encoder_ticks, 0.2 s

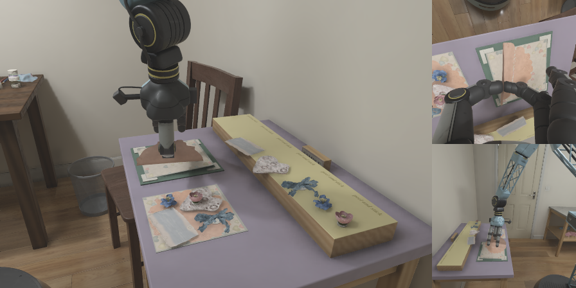R joints -7 44 -14 111 42 34 -130, 669 19 63, -1 21 -98, 0 98 21, 0, tips 0 -12 158, 30 94 177, 0 6 160, -30 94 176. Torso joints 557. Base. Camera 708 -638 373, 10 90 -42, 99 -10 1
1968,2550,1894,3313,2525,2432,568,0,0,-12,158,30,94,177,0,6,160,-30,94,176,557,0,0,2048

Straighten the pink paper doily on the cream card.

1968,2551,1893,3312,2524,2432,569,0,0,-7,155,30,95,176,0,-4,154,-30,95,176,557,0,0,2048
